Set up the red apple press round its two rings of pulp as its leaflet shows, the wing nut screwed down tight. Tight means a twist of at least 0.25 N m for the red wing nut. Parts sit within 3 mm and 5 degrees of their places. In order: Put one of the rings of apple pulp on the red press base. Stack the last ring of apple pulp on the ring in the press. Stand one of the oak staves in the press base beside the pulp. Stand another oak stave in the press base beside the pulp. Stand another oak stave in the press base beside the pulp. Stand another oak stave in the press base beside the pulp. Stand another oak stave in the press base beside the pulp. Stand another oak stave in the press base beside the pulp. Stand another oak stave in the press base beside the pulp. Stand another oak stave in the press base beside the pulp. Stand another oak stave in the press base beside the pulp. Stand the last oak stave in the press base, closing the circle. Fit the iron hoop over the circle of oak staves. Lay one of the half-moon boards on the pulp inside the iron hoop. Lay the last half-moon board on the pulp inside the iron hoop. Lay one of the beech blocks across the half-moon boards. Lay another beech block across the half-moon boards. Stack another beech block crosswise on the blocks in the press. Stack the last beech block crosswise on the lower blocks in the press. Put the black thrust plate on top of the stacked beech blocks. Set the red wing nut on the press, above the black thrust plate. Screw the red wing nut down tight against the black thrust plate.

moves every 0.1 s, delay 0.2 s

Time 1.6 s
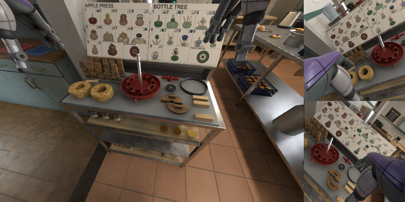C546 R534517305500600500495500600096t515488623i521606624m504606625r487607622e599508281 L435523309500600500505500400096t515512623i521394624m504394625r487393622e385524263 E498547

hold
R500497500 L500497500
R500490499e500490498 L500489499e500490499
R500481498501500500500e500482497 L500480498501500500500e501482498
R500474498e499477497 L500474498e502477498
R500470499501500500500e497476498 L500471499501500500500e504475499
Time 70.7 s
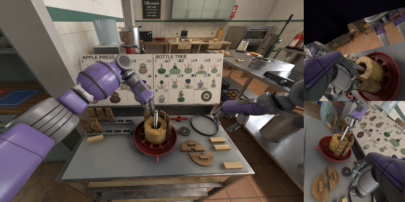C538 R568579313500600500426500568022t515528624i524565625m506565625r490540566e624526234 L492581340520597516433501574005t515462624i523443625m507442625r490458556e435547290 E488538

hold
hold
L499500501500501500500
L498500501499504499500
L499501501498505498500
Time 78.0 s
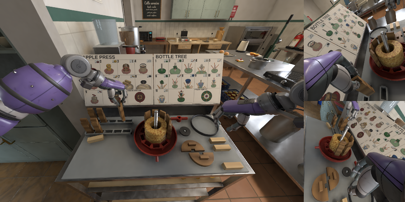C538 R568579313500600500426500568022t515528624i524565625m506565625r490540566e624526234 L462575343500600500417500444005t515463624i524444625m506443625r490459557e401548272 E488538

L546514481500543499500
L532511485499533499500
L519507489499522500500
L509503494500511500500
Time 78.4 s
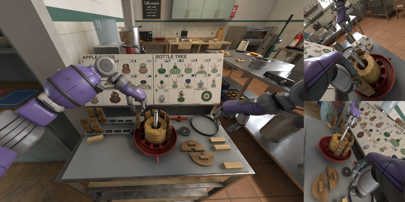C538 R568579313500600500426500568022t515528624i524565625m506565625r490540566e624526234 L484580334500600500400500507005t515463624i524444625m506443625r490458556e415550282 E488538

hold
L500500500500501500500
hold
hold
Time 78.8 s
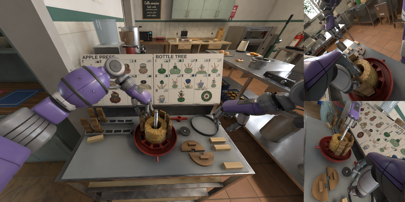C538 R568579313500600500426500568022t515528624i524565625m506565625r490540566e624526234 L487581332500600500402500522005t515463624i524444625m506443625r490458556e421551285 E488538

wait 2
L500501499500501499500
L500502499
L500503500500501500500
L500504500
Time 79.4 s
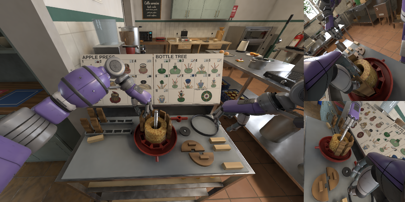C538 R568579313500600500426500568022t515528624i524565625m506565625r490540566e624526234 L487582332500600500403500523005t515463624i524444625m506443625r490458556e422551285 E488538

L500506500
L500506500
L500505500
L500505500
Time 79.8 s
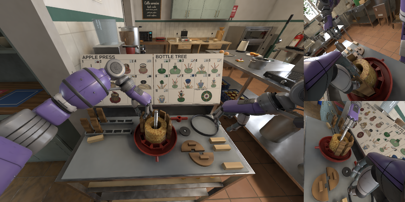C538 R568579313500600500426500568022t515528624i524565625m506565625r490540566e624526234 L487584332500600500403500524005t515463624i524444625m506443625r490458556e422552284 E488538

L500506500
L500506500
L500506500
L499506500
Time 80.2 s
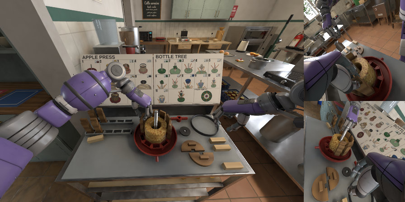C538 R568579313500600500426500568022t515528624i524565625m506565625r490540566e624526234 L487586332500600500403500524005t515463624i524444625m506443625r490458556e422553284 E488538

L499504500
hold
hold
Lt501487496i499507498m499507497r500499500
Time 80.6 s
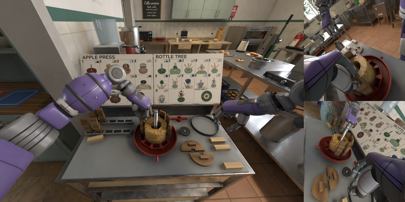C538 R568579313500600500426500568022t515528624i524565625m506565625r490540566e624526234 L487588332500600500403500524005t515463624i524444625m506443625r490458556e422554284 E488538

L501500500t500496499i500502499m500502499r500499500
Lt500501500i500499500m500499500r500501500
L500500500t500501500i500498500m500498500r500501500
Lt500502500i500498500m500498500
L500498500t500502500i500498500m500498500
L500491500t500506500i500494500m500494500r500500502
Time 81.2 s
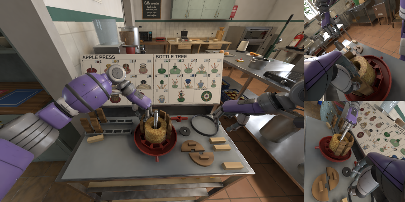C538 R568579313500600500426500568022t515528624i524565625m506565625r490540566e624526234 L487588332500600500403500524009t515465624i524442625m506441625r490458556e422554284 E488538

L499484501500499500500r500501505e498489502
L495482502500495500500i500495500r500502508
L488482502500489500500m500498500
L473481504500476500500r500501505
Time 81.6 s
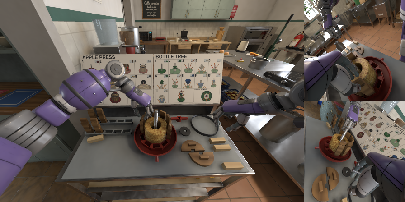C538 R568579313500600500426500568022t515528624i524565625m506565625r490540566e624526234 L486583332500600500403500522019t515470624i524436625m506436625r490459559e421552284 E488538

L458480506500465500500r500500503
L450486504500459500500
L446492503500456500500e453494463
L444499502500455500500
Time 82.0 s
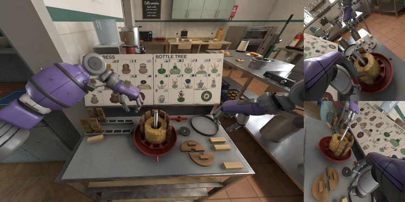C538 R568579313500600500426500568022t515528624i524565625m506565625r490540566e624526234 L473575334500600500402500482022t515471624i524435625m506435625r490460565e409549278 E488538

L444505501500454500500
L444512501499453500500
L447516501500455500500
L449522502500455500500
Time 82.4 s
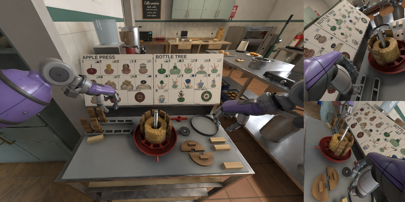C538 R568579313500600500426500568022t515528624i524565625m506565625r490540566e624526235 L449576335500600500435500424022t515471624i524435625m506435625r490460566e391548262 E488538

L457526502500458500500
L469528502500467500500
L482527502500478500500
L492524502500489501500
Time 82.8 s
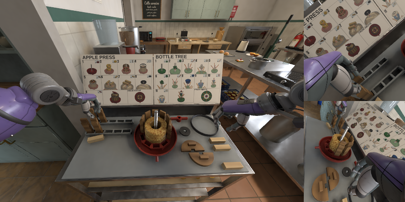C538 R568579313500600500426500568022t515528624i524565625m506565625r490540566e624526235 L428586335500600500494500400022t515471624i524435625m506435625r490460566e384550250 E488538

L498519501e501504500
L500511500
L500504500
hold
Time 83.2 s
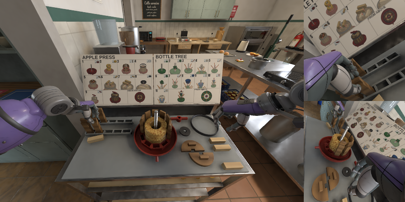C538 R568579313500600500426500568022t515528624i524565625m506565625r490540566e624526234 L425594336500600500509500400022t515471624i524435625m506435625r490460566e385553249 E488538

hold
hold
L500501500499501499500t500495500i500505500m500505500
L499501499
L499501499499501499500i500505500m500505500
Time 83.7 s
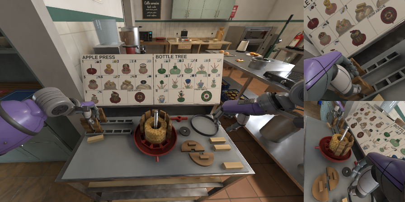C538 R568579313500600500426500568022t515528624i524565625m506565625r490540566e624526234 L425595336500600500509500400022t515471624i524435625m506435625r490460566e385553249 E488538

L499500500t500496500i500505500m500505500
Lt500496500i500505500m500505500
Lt500496500i500506500m500505500
Lt500501500i499506500m500501500
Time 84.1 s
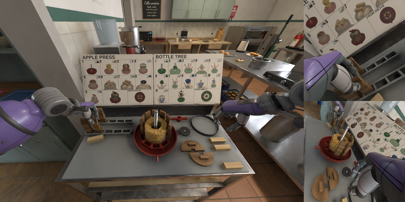C538 R568579313500600500426500568022t515528624i524565625m506565625r490540566e624526234 L424596335501600499507499400011t515466624i524440626m506440625r490460566e384553248 E488538

Lt500493497i499503498m500503498
Lt501484494i498505497m499506496r500500497
L500499500t503477491i498507496m499509495
L500490500t503480493r500500497
